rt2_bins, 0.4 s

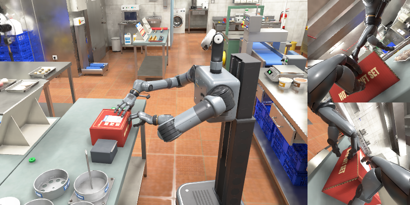R 566 -197 101, 47 7 -88, 38 89 27, 96, tips 17 -36 108, 31 125 110, 6 131 108, -20 130 104. L 515 -109 79, 77 -19 -61, -59 15 -79, 25, tips 17 -26 124, 25 -67 124, 6 -68 125, -14 -67 121. Base. Camera 527 1230 852, -10 -90 -43, -99 12 -2

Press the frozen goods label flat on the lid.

0 128 128 144 128 128 128 0 128 128 128 129 133 125 128 128 128 128 128 128 122 130 128 128 128 128 190 128 128 128 128 128 128 128 129 128 128 128 128 128 128 128
